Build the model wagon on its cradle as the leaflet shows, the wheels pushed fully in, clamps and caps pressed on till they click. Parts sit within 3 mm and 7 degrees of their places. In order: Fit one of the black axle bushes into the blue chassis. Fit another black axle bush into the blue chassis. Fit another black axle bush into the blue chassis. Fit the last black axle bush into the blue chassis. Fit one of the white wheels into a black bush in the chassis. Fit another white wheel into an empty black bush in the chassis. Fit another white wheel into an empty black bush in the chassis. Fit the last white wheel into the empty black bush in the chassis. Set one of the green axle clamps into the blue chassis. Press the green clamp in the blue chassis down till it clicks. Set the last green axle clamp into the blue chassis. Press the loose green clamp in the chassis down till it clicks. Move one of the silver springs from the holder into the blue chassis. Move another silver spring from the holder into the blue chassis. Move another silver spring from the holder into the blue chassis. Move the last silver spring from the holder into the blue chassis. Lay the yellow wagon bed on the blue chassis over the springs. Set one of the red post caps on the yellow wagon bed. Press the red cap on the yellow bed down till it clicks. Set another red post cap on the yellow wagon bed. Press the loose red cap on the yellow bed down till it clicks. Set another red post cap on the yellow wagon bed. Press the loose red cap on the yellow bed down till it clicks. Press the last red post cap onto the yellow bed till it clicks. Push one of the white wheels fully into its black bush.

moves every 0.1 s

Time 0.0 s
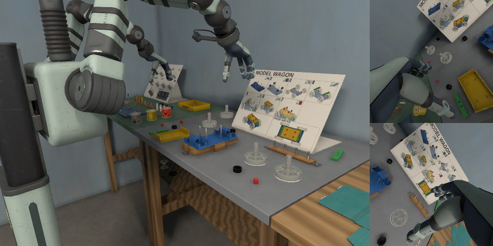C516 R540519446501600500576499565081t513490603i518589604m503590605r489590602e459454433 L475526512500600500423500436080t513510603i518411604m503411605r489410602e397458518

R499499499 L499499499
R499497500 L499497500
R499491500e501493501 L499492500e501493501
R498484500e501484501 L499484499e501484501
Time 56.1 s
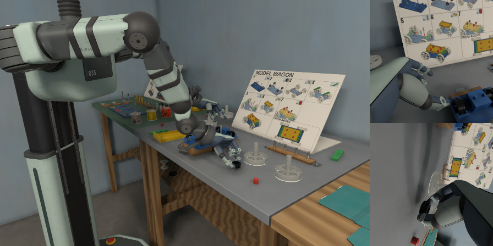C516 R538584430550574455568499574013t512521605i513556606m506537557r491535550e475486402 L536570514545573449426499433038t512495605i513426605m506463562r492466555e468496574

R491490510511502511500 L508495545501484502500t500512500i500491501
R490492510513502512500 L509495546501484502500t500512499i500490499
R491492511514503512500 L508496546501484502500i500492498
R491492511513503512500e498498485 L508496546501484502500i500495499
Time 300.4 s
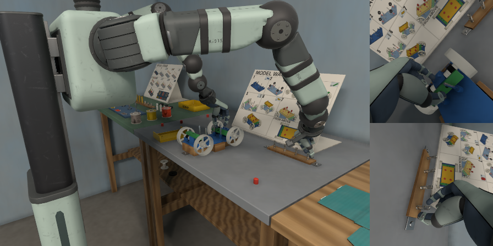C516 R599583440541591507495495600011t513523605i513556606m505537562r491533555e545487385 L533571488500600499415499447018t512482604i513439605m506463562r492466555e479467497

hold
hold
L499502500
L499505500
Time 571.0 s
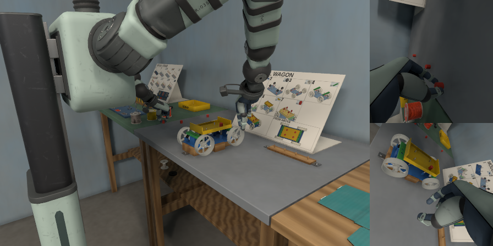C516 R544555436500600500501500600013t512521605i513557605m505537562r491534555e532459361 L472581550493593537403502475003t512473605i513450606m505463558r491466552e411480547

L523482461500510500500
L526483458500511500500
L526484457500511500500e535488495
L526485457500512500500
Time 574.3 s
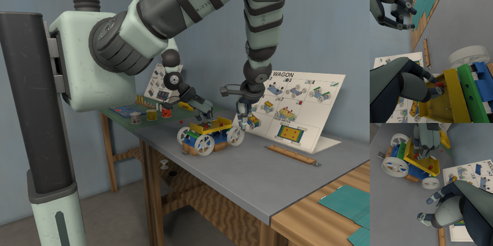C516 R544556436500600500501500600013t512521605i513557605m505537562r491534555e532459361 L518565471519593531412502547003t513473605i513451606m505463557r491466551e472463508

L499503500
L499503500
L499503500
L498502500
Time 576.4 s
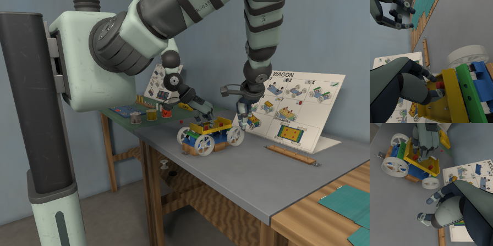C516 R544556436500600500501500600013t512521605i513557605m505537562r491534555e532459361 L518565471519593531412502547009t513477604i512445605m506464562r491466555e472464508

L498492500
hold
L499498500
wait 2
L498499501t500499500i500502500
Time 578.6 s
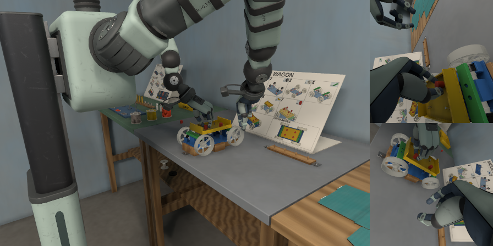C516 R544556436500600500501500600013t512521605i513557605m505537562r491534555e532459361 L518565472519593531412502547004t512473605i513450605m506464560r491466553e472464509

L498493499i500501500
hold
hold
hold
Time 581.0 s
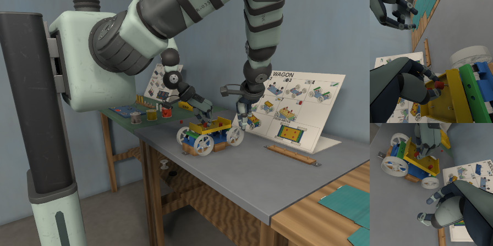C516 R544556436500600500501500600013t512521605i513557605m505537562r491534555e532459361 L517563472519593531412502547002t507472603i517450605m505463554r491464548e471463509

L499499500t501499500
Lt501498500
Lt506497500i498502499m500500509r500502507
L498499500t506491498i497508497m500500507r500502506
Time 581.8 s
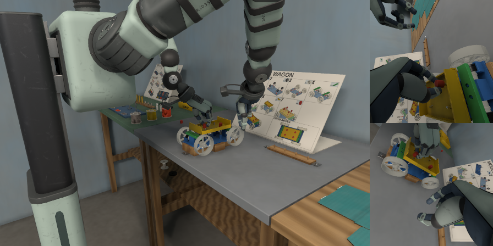C516 R544556436500600500501500600013t512521605i513557605m505537562r491534555e532459361 L517564472519593531412502547000t510470603i515452605m506464557r491466551e472463509

L499505500t501494498i500508497m500500497r500500498
L498504500t502496499i500506498
L498504500t505495499i500504499m500500498r500499498
Lt504495499i500503499m500499498r500499498
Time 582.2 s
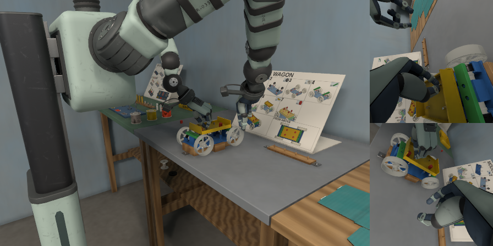C516 R544556436500600500501500600013t512521605i513557605m505537562r491534555e532459361 L517567472519593531412502547000t510466602i515457603m506464555r491466549e473465509

Lt503504502i499493503m500500508r500500506
Lt502501502i499496503
Lt501499501i499498502
Lt500500501i499498501
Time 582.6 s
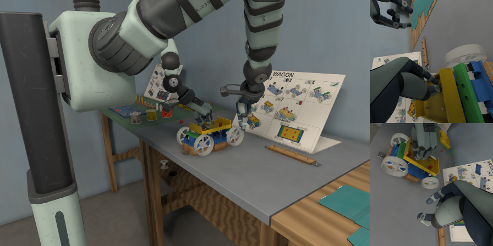C516 R544556436500600500501500600013t512521605i513557605m505537562r491534555e532459361 L517567472519593531412502547000t512467604i513453606m506464562r491466555e473465509

L499497500t500505500i499496500
L499494499
L499492499
L499492499i500499500
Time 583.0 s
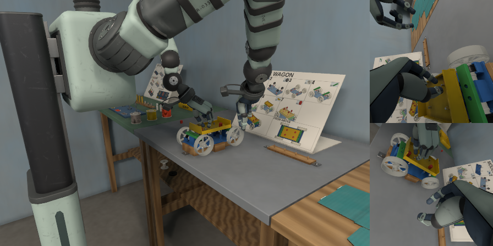C516 R544556436500600500501500600013t512521605i513557605m505537562r491534555e532459361 L517565472519593531412502547002t512472604i513450606m506464562r491466555e472464508

L500494500
hold
L499498500
hold
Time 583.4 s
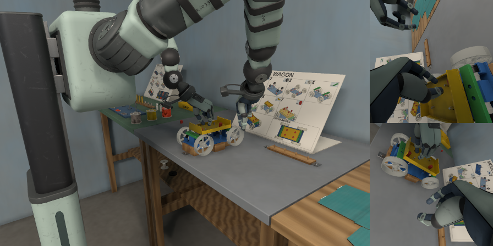C516 R544556436500600500501500600013t512521605i513557605m505537562r491534555e532459361 L518563471519593531412502547003t512472604i513449606m506464562r491466555e471462508

hold
L498500500
hold
L498500500
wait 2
Lt500498500i500504500
Lt500495500i500506500
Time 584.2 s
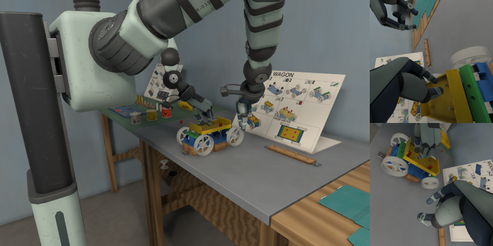C516 R544556436500600500501500600013t512521605i513557605m505537562r491534555e532459361 L517563471519593531412502547002t512472604i513450606m506464562r491466555e471462508

Li501506500
Lt500496500i501506499
L499501500t500496500
L499503500t500496500
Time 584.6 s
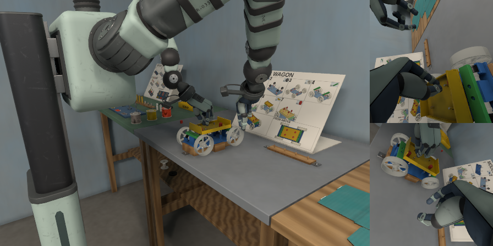C516 R544556436500600500501500600013t512521605i513557605m505537562r491534555e532459361 L517564471519593531412502547000t512467604i514457606m506464562r491466555e472463508

L499505501t500498500
L499506501t501496498i501506498m500500499
L498506500m500500498r500500498
L498504500m500500497
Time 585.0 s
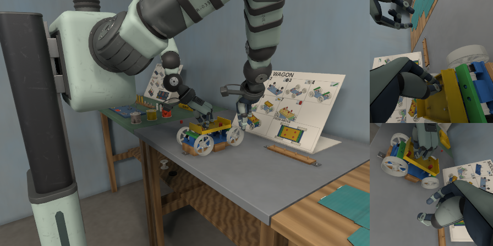C516 R544556436500600500501500600013t512521605i513557605m505537562r491534555e532459361 L517566471519593531412502547000t513466604i514457605m506464562r491466555e473465508

L499502500t501495499r500500498
Lt501494498i501507497m500500498r500500498
Lm500500498
hold
Li501506498
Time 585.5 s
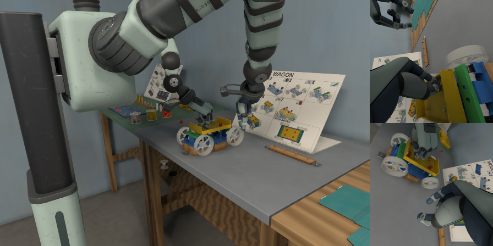C516 R544556436500600500501500600013t512521605i513557605m505537562r491534555e532459361 L518566471519593531412503547000t512466604i514458605m506464558r491466552e473465508

L498499501i501506498
L498493501t501500500i500499500m500500501r500500501
L498489500t501508501i499491501m500500503r500500503
L498491500t501511501i498484501m500500504
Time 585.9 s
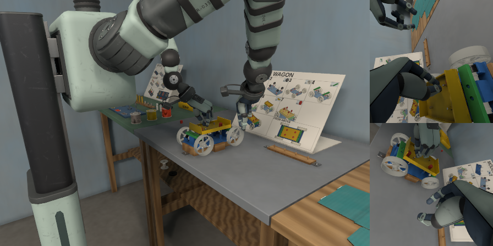C516 R544556436500600500501500600013t512521605i513557605m505537562r491534555e532459361 L517564471519593531412502547000t512469604i514455605m506464560r491466554e472463508

Li499488500r500500503
Lt500506500
hold
hold
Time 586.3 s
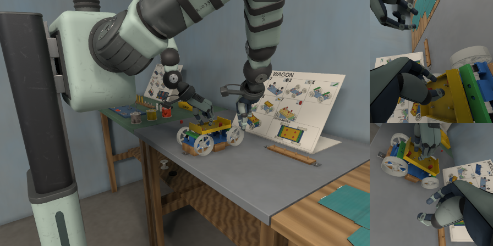C516 R544556436500600500501500600013t512521605i513557605m505537562r491534555e532459361 L517563472519593531412502547009t513476604i513445605m506464562r491466556e471462508

L498498499496505503500
L496496499492510506500
L496496500491511507500
L496497500491512507500
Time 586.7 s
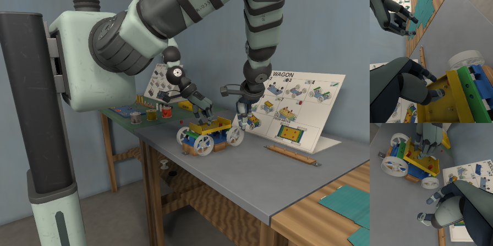C516 R544556436500600500501500600013t512521605i513557605m505537562r491534555e532459361 L516562471514597520419500558009t513477604i513445605m506464562r491466556e466462516

L497497499491512507500
L497497498491512507500
L497499499491512507500e491510515
L496500499491511507500
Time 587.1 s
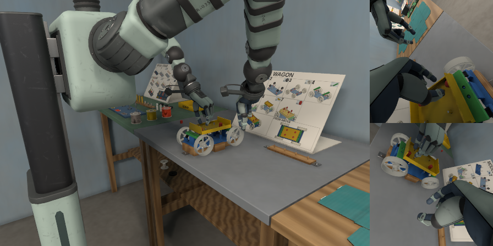C516 R544556436500600500501500600013t512521605i513557605m505537562r491534555e532459361 L515562470505600505431500572009t513477604i513445605m506464562r491466556e461465523

L496501500491511507500
L497501500491512507500
L497502499491512507500
L497503499492510507500
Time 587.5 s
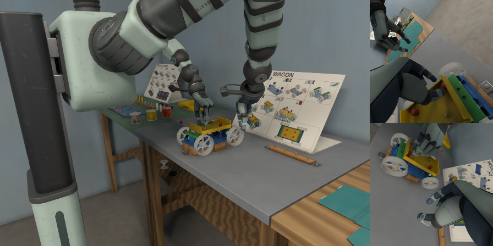C516 R544556436500600500501500600013t512521605i513557605m505537562r491534555e532459361 L514563469493599492444503583009t513477604i513445605m506464562r491466556e461469526

L497502499495506504500
hold
hold
L498499500500500500500
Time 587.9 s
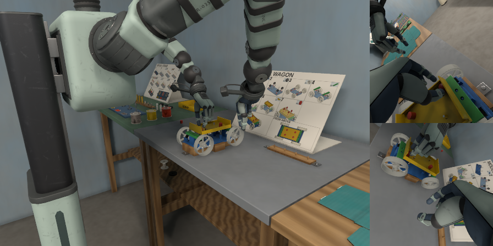C516 R544556436500600500501500600013t512521605i513557605m505537562r491534555e532459361 L513563469490599489447504585009t513477604i513445605m506464562r491466556e462471526

hold
hold
L498502501
L497504501
L497505501
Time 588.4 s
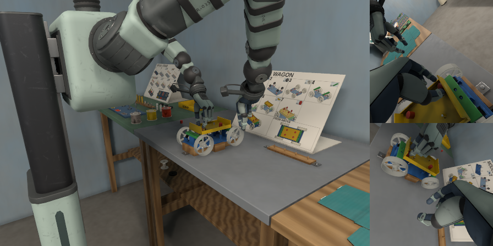C516 R544556436500600500501500600013t512521605i513557605m505537562r491534555e532459361 L513564469490599489447504585009t513477604i513445605m506464562r491466556e462471526

L498506500
L498505500
L499503500
L499501500
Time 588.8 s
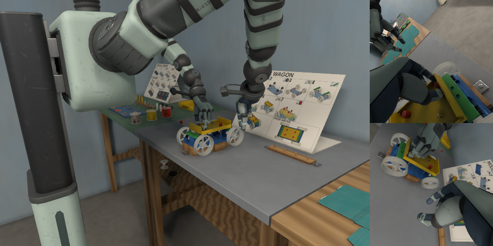C516 R544556436500600500501500600013t512521605i513557605m505537562r491534555e532459361 L513566469490599489447504585009t513477604i513445605m506464562r491466556e463473526

hold
hold
L499500499t500496500i500502500
Lt500495500i500504500
L499500499t500495500
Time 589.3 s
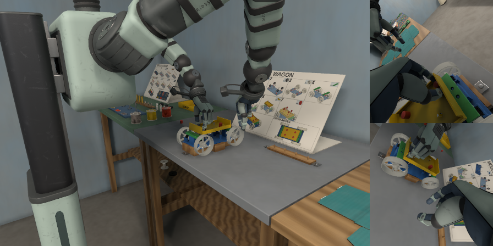C516 R544556436500600500501500600013t512521605i513557605m505537562r491534555e532459361 L513567469490599489447504585006t513474604i513446605m506464562r491466556e463473526

Lt500496500i500504500
Lt500499500i500504500
Lt500497499i500503499r500500499
Lt500496499m500500498r500500498
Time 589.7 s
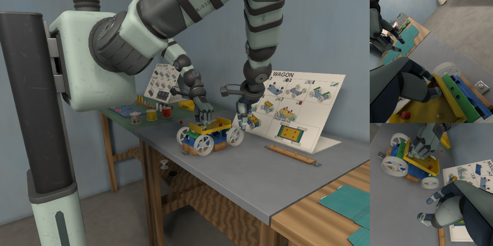C516 R544556436500600500501500600013t512521605i513557605m505537562r491534555e532459361 L513567469490599489447504585003t512472605i513449605m506464562r491466555e463473526

Lt501494499i501504499m500500497
Lr500500498
Li501505499m500500497r500500498
Lr500500498
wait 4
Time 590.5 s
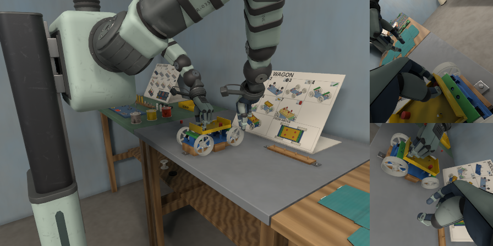C516 R544556436500600500501500600013t512521605i513557605m505537562r491534555e532459361 L513567469490599489447504585002t513471605i513449606m506463558r491466552e463473526

L499499500
L499498500
L500496501
L500493501
L501490502500499500500
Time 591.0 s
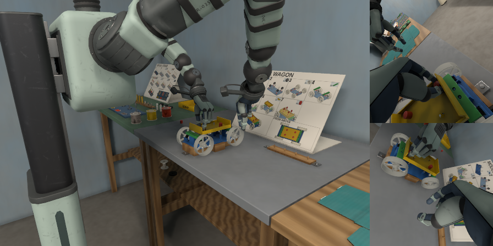C516 R544556436500600500501500600013t512521605i513557605m505537562r491534555e532459361 L513565469490599489447504585003t513471605i513449606m506463558r491466552e462472526

L502488503500496500500
L503488503500492500500
L504491505500490500500
L505496506500488500500
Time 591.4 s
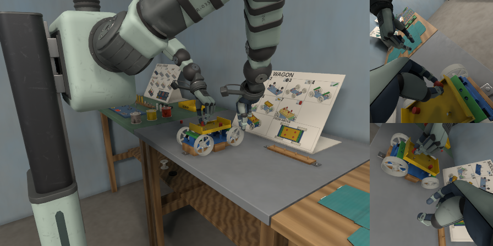C516 R544556436500600500501500600013t512521605i513557605m505537562r491534555e532459361 L515561470491599489439504579003t513471605i513449606m506463558r491466552e460469527

L505500505500489500500
L503502504500490500500
L502504503500493500500
L501506502500496499500
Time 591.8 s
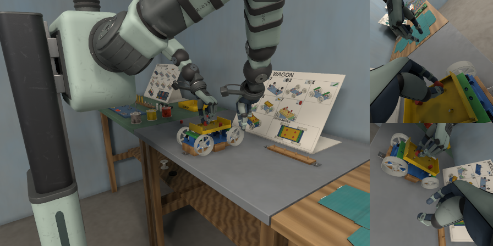C516 R544556436500600500501500600013t512521605i513557605m505537562r491534555e532459361 L518562472492599487428503569003t513471605i513449606m506463558r491466552e460470528

hold
hold
L498500500500500500500
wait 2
L498501501500500501500
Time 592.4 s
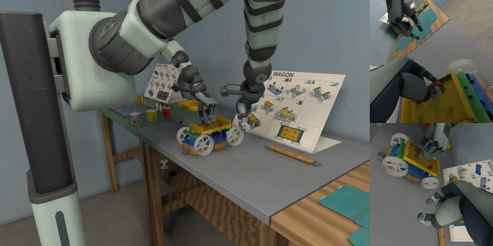C516 R544556436500600500501500600013t512521605i513557605m505537562r491534555e532459361 L518563472493599487427504568003t513471605i513449606m506463558r491466552e460471528

L498503501501500501500
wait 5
L499499500
hold
hold
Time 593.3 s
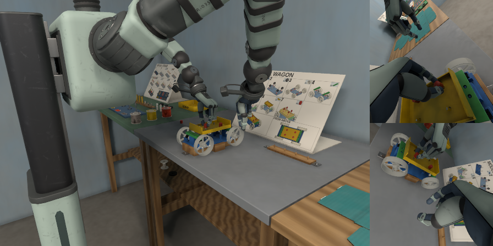C516 R544556436500600500501500600013t512521605i513557605m505537562r491534555e532459361 L518564472492599488427502568003t513471605i513449606m506463558r491466552e460471527

hold
L499500500500500501500
L499501500
L499502500
L499503500
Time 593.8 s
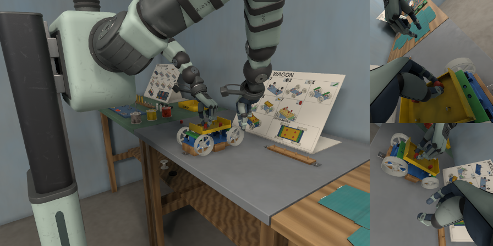C516 R544556436500600500501500600013t512521605i513557605m505537562r491534555e532459361 L518564472491599488427502568003t513471605i513449606m506463558r491466552e461471527

L499503500
L498503500
L498503500
L499503500
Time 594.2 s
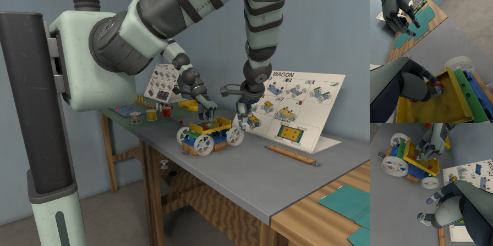C516 R544556436500600500501500600013t512521605i513557605m505537562r491534555e532459361 L518566472491599488427502568003t513471605i513449606m506463558r491466552e461473527

L499501500
hold
hold
Lt499496499i500504499r500500499
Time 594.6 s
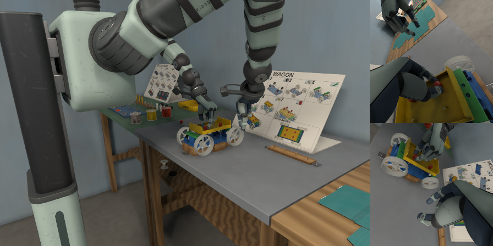C516 R544556436500600500501500600013t512521605i513557605m505537562r491534555e532459361 L518566472491599488427502568002t513472605i513449605m506463558r491466552e462473527

Lt500499500i500501500
Lt500501500i500499500r500500501
Lr500500501
Lt500501500i500499500
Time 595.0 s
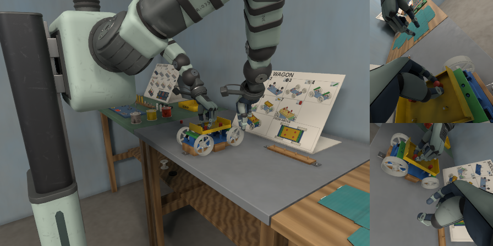C516 R544556436500600500501500600013t512521605i513557605m505537562r491534555e532459361 L518566472491599488427502568005t513473605i513447606m506463558r491466552e461473527

Lt500501500i500499500
Lt500503500i500497500
Lt500504500i500496500
Li499498500m500500501r500500501
Lm500500502r500500502
L499499500m500501503
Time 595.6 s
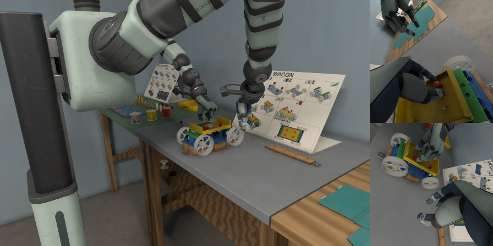C516 R544556436500600500501500600013t512521605i513557605m505537562r491534555e532459361 L518566472491599488427502568010t513477605i513444606m506463558r491466553e462473527

L499496500m500500502e499501501
L499493500m500500502r500500501e498499501
L498492500e498496500
L498491499m499500502r500500501e498496500
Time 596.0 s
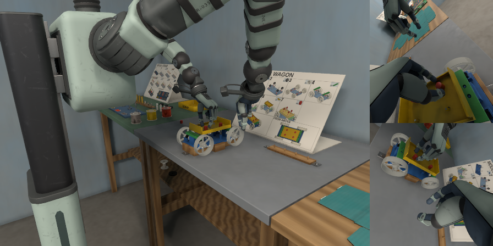C516 R544556436500600500501500600013t512521605i513557605m505537562r491534555e532459361 L518564472491599488427502568010t513477605i512444606m506464561r491466554e461472527

hold
hold
hold
Lt500497500i500503500
L499499500t500493500i501506500
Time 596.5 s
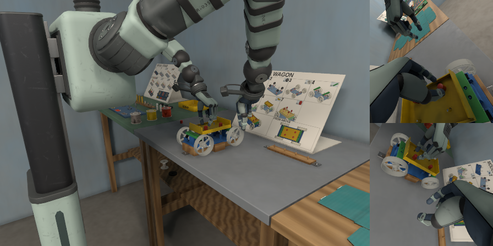C516 R544556436500600500501500600013t512521605i513557605m505537562r491534555e532459361 L518563472491599488427502568008t513476605i512445606m505464562r491466555e460471528

Li501506500
Lt500494500i501507500
Lt500492497i501508497
Lt500498500i500502500
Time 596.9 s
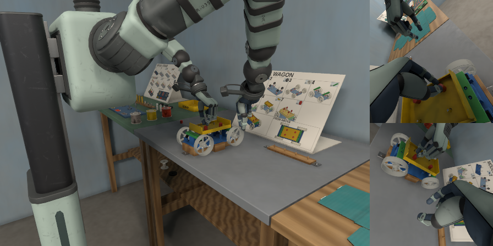C516 R544556436500600500501500600013t512521605i513557605m505537562r491534555e532459361 L518563472491599488427502568000t513467604i514455604m505464562r491466555e460471528

hold
L499500501t500502501i500498501
L499501501
L499504500
L499506500
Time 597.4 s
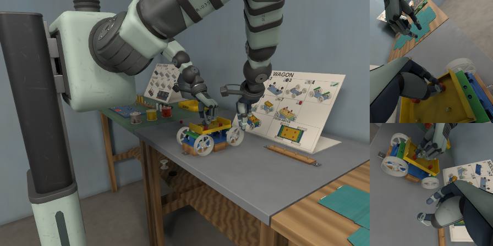C516 R544556436500600500501500600013t512521605i513557605m505537562r491534555e532459361 L518564472491599488427502568000t513468605i514453605m505464562r491466555e460472528

L499507500
L499508500
L498508500
L498508501i499499501
